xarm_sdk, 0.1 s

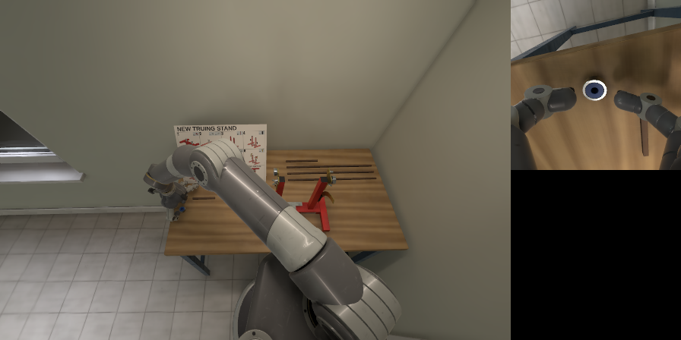R 344 603 23, 0 -1 -100, 100 -2 0, 40, tips 0 -33 158, 30 125 157, 0 30 160, -30 124 157. Base. Camera 9 173 980, 54 12 -83, 22 -98 0
arm.set_servo_cartesian([343.7, 603.4, 22.6, -179.9, 0.6, 88.6])
arm.set_gripper_position(223)
arm.move_thumb(0.0, -33.2, 157.6)
arm.move_index(30.3, 124.8, 156.9)
arm.move_middle(0.0, 30.1, 160.2)
arm.move_ring(-30.3, 124.2, 157.2)
base.move(0.0, 0.0, 0.0)

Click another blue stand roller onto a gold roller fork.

arm.set_servo_cartesian([343.9, 603.1, 13.9, -180.0, 0.4, 88.6])
arm.set_gripper_position(170)
arm.move_thumb(0.0, -27.7, 157.6)
arm.move_index(30.3, 124.5, 157.1)
arm.move_middle(0.0, 25.1, 160.2)
arm.move_ring(-30.3, 125.1, 157.3)
